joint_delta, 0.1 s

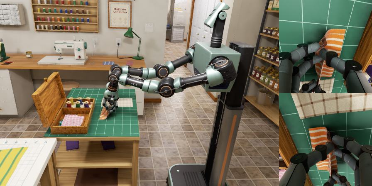R joints 60 -16 39 -6 -88 -163, 707 -54 916, 19 8 -98, -98 8 -19, 0, tips 0 7 141, 12 20 145, -12 18 146. L joints 59 -17 40 -7 -88 -162, 706 52 916, 20 -7 -98, 98 9 19, 0, tips 0 -3 143, 12 -18 144, -12 -12 147. Torso joints 700. Base. Camera 569 1316 1582, -4 -92 -40, -100 3 3

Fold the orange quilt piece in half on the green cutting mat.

R500498486496487507500t500504498i500497499m500493498 L500498486498487503500t500491495i500500500m500512496
